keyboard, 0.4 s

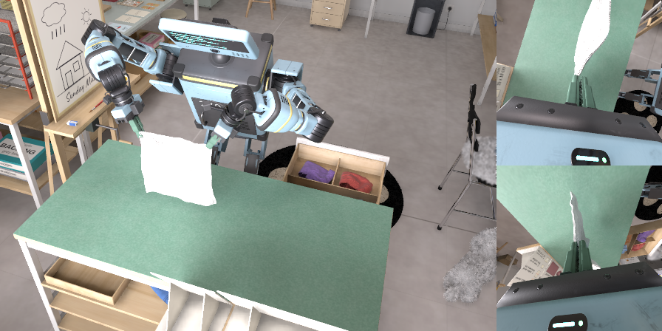R -330 905 1285, 35 93 -12, 33 0 94, 3. L -90 885 1209, -49 86 11, 23 0 97, 3. Base. Camera 2019, 2 63 78, 100 -4 0

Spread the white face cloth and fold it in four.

R> r7 w4 i1 q1 j3 x3 L> d1 f8 w4 e5 j1 x3
